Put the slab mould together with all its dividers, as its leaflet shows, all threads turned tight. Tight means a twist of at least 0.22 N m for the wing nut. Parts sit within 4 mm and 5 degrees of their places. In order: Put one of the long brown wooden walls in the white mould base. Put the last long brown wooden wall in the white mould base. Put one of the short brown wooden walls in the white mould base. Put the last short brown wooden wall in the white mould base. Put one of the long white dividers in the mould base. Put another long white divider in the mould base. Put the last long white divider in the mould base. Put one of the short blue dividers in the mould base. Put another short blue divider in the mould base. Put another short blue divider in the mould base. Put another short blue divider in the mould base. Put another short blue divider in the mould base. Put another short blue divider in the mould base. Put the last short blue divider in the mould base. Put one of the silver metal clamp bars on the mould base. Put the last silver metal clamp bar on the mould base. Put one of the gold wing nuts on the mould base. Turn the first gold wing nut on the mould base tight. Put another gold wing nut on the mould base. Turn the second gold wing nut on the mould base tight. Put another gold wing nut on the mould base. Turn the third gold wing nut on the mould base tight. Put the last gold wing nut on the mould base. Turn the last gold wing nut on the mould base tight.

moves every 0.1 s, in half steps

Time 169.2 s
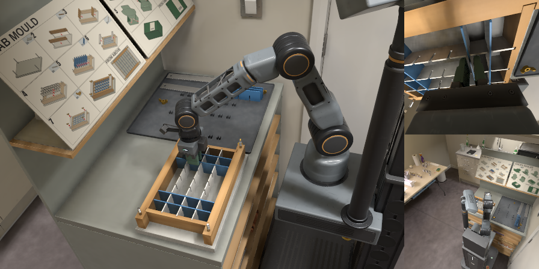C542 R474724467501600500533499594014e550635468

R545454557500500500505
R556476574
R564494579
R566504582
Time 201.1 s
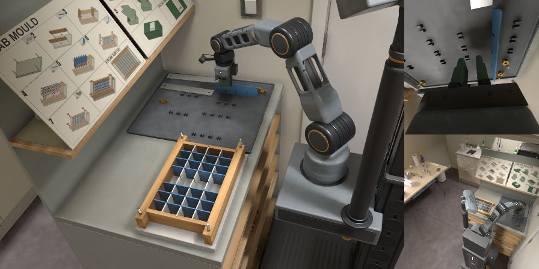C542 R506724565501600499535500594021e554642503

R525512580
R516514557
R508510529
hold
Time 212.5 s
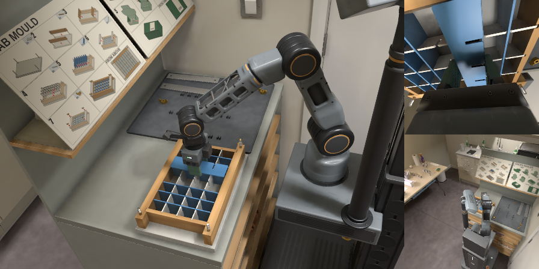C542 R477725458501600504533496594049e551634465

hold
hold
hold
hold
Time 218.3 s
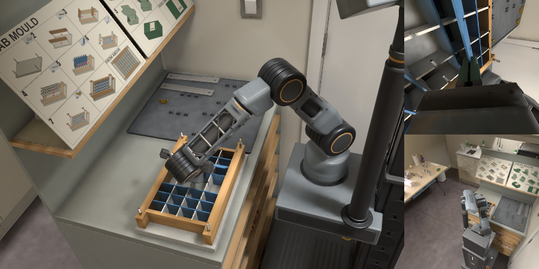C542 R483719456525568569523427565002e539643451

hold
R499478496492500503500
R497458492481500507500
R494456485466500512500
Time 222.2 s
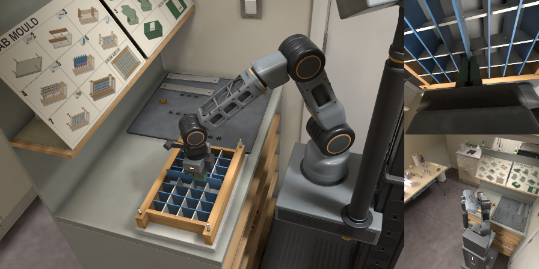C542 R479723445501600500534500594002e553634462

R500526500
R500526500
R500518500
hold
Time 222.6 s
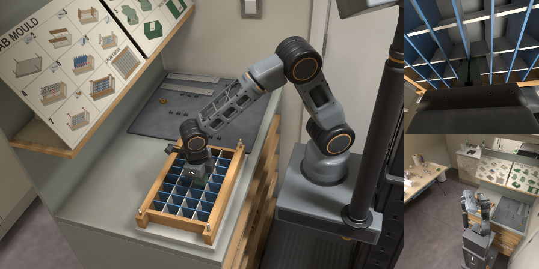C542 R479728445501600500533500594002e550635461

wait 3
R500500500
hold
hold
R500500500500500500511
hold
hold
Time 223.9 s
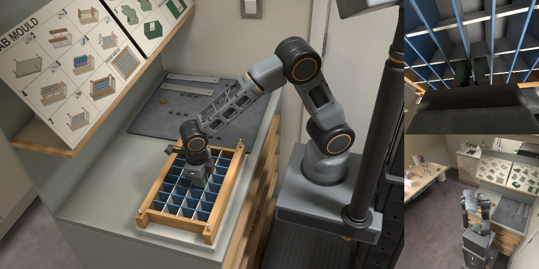C542 R479728445501600500533500594013e550635461

hold
R499470504
R498440512500500502540
R495426534501500504540
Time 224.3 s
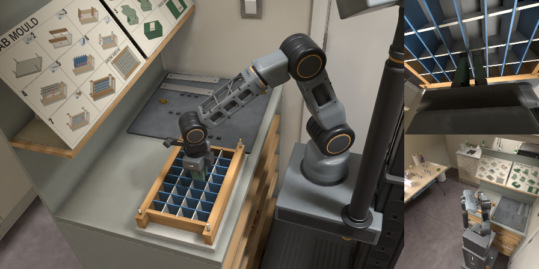C542 R479720447500600500533500594014e553634462

R490430559501500504540
R487446583503502505538
R485468597503502506500
R482488601503500506500
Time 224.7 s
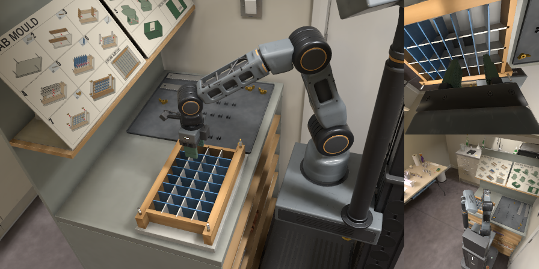C542 R476710463496600502534500594045e558632467

R482502603505500507500
R482510604505500509500
R482514604505502509500
R482516604505502509500
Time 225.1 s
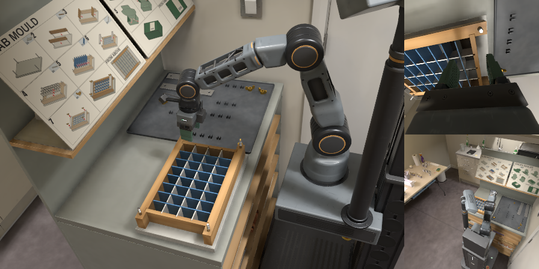C542 R471712488490599505535499594056e556632472

R482518604503500508500
R482518604503500508500
R482518603505502509500
R482518603505502509500
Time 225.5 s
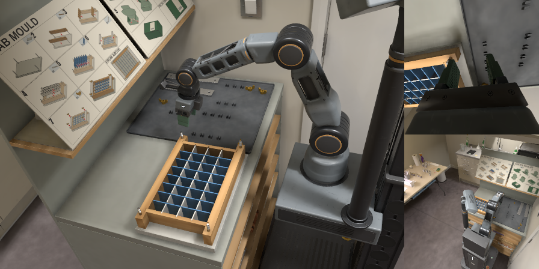C542 R468715508484599506535500594056e551635479

R482518604505500509500
R482518604505500509500
R482518603503502506500
R482518603503502508500
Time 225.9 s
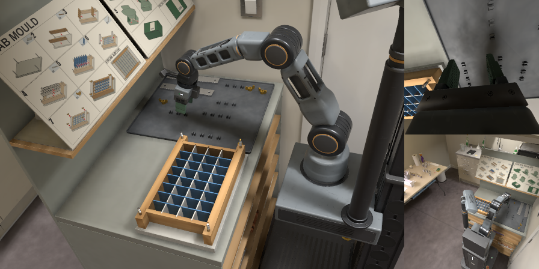C542 R464719531479597509536500593056e545640488

R482520604505500509500
R482518604505500509500
R480518602503502508500
R480518602503502508500
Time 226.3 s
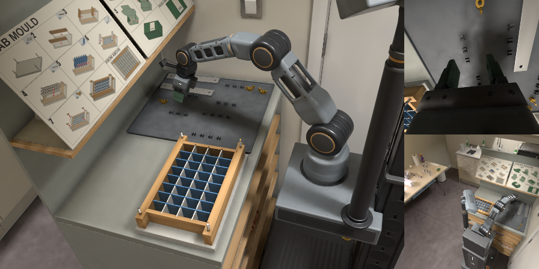C542 R460723557472595511537500593056e539649500

R482516603505502509500
R482518603505502509500
R482518603505500509500
R480522602503500508500
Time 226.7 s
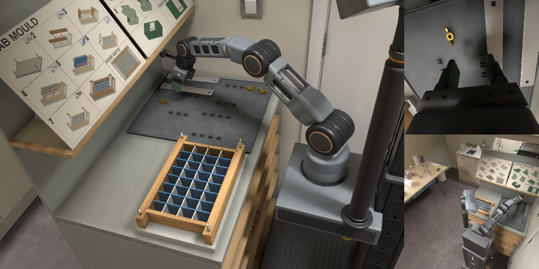C542 R456727580466593514537500593056e534663513

R481528596503502508500
R487540569
R491542539501500504500
R494526517
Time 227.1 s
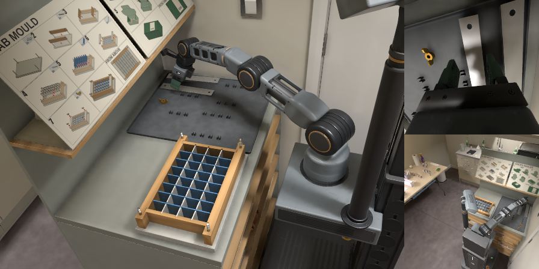C542 R454735593463592515537500593056e530683523

hold
R500500500
hold
hold
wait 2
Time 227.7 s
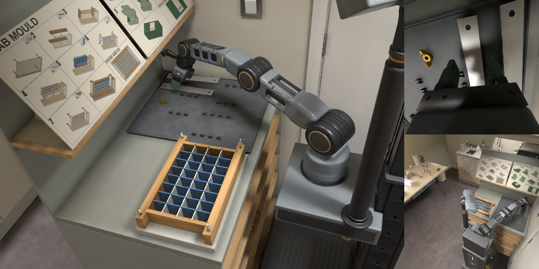C542 R454735593463592515537500593056e530684523

R500506502
R501512504
R501516504
R502516502
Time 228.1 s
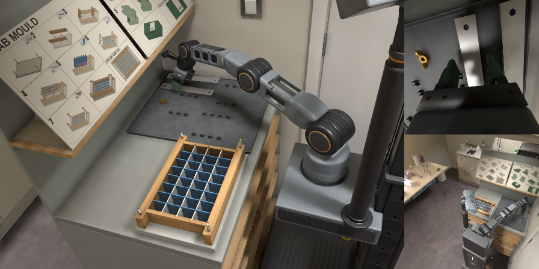C542 R454737594463592515537500593056e530685524

R500518500
R500518500
R500512498
R500504498
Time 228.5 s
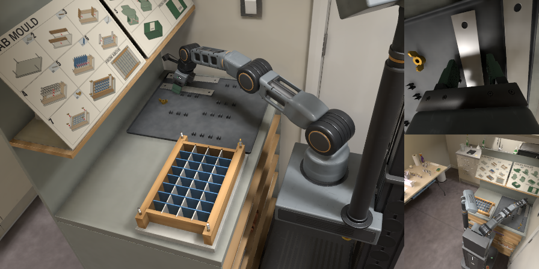C542 R454741594463592515537500593056e530686524

hold
R500500500500500500460
R500500500500500500460
R500500500500500500460
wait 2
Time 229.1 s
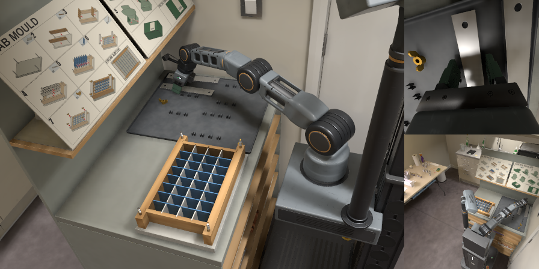C542 R454741594463592515537500593054e530686524

R500500500500500500460
R500500500500500500460
hold
hold
hold
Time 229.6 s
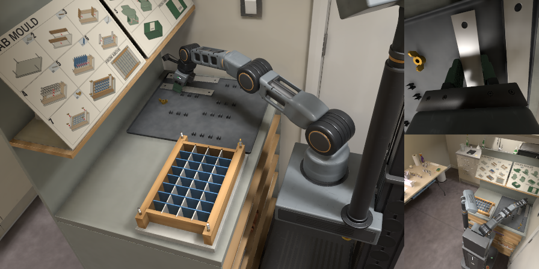C542 R454741594463592515537500593038e530686524

R501472490
R505446475
R513436447
R518444424
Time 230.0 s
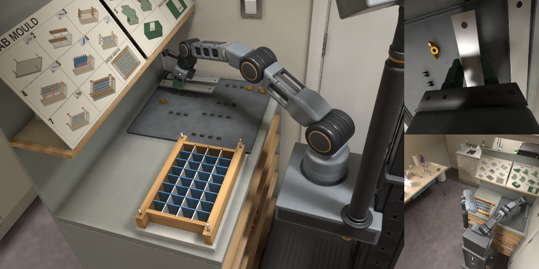C542 R456731586462591515538500593038e532673519

R523456406
R526470401500498498500
R524476400
R524476400
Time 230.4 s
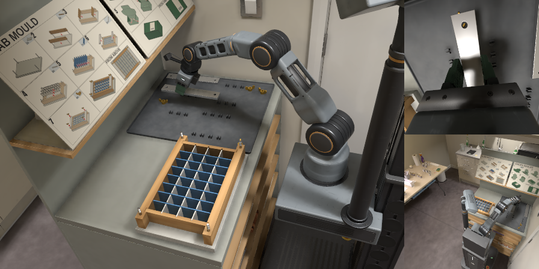C542 R461724564462591516537499593038e540651505

R524476400
R524478400498498500500
R524478400
R524478400
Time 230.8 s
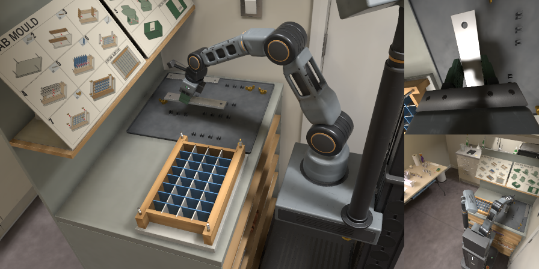C542 R466719542462591515536500593038e548639492

R524476398498498498500
R522476400
R522478400500498498500
R522478400
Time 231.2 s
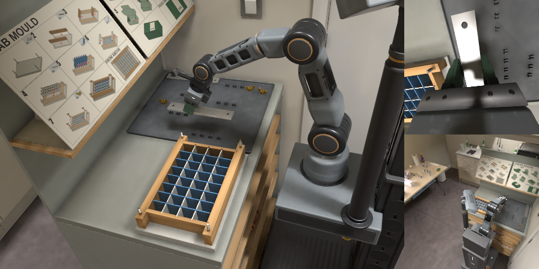C542 R472714520462591515535499594038e559632480

R524476400
R524476400498498500500
R522482400
R521494404
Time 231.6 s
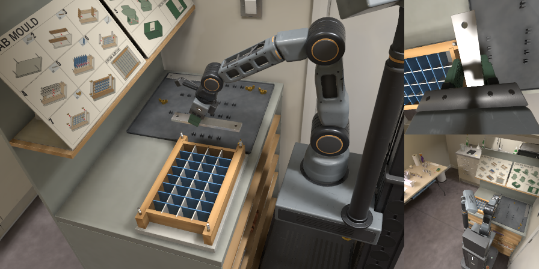C542 R477710498462591515534499594038e570629472

R516516429
R508530457
R500522482
R501508494
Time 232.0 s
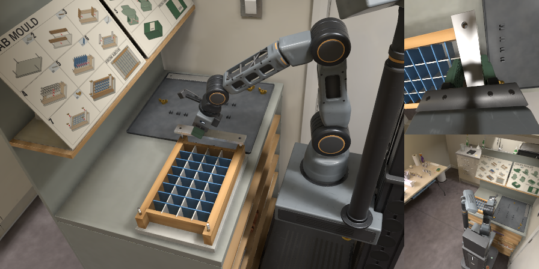C542 R478714490462591514534499594038e572629470

hold
hold
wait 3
R500500500500498498500
R500502500
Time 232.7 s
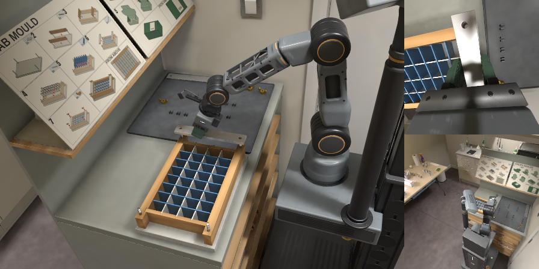C542 R479714490462591514534499594038e572629470

R500510500500498500500
R502516500
R502510500
hold
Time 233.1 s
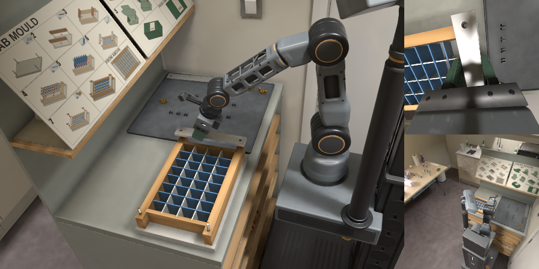C542 R479717490462591514533499594038e571629470

R500500500
hold
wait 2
R500506500
R502514500
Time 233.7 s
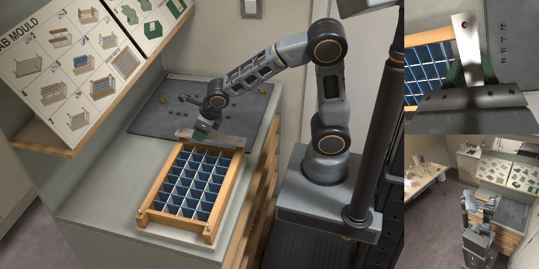C542 R479718490462591514533499594038e570629470

R502518500
R500520500
R500518500
R500514500
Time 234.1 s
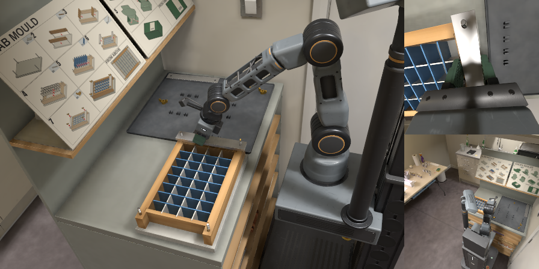C542 R479723490462591514533499594038e568629471

R500506500
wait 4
R500502500500500500511
hold
hold
hold
